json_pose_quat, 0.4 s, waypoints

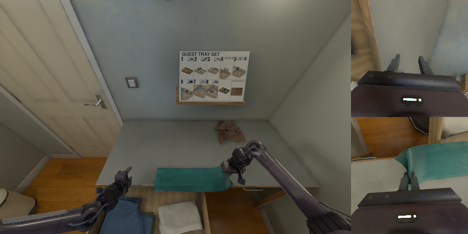R 414 -307 889, 0 4 -100, 1 100 4, 7. L 415 270 898, 76 -6 -64, 64 0 76, 50. Base. Head 0 43. Camera 138 -1 1618, 73 0 -68, 0 -100 0
{"right": {"position": [0.414, -0.307, 0.889], "rotation": [0.001, -0.005, -1.000, -0.020], "gripper": 0.007}, "left": {"position": [0.415, 0.270, 0.898], "rotation": [0.316, 0.650, 0.632, 0.281], "gripper": 0.050}, "base": [0.000, 0.000, 0.000], "head": [0.001, 0.750]}

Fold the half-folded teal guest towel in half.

{"right": {"position": [0.414, -0.253, 0.918], "rotation": [0.002, -0.005, -1.000, -0.013], "gripper": 0.006}, "left": {"position": [0.415, 0.271, 0.898], "rotation": [0.316, 0.650, 0.632, 0.280]}}
